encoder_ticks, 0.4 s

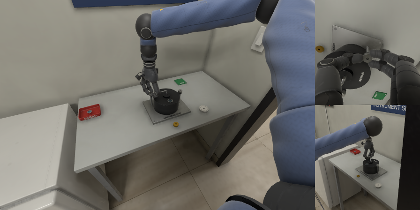R joints 114 31 -111 108 -77 17 143, 731 -125 102, 0 0 -100, 93 38 -1, 13, tips 0 -22 158, 15 14 159, -15 14 159. Torso joints 588. Base. Head -13 43. Camera 138 -24 569, 71 -17 -68, -23 -97 0
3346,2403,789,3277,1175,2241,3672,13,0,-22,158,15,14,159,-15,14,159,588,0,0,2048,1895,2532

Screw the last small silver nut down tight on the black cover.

3332,2407,810,3275,1157,2232,3900,21,0,-26,158,15,19,159,-15,19,160,587,0,0,2048,1895,2532
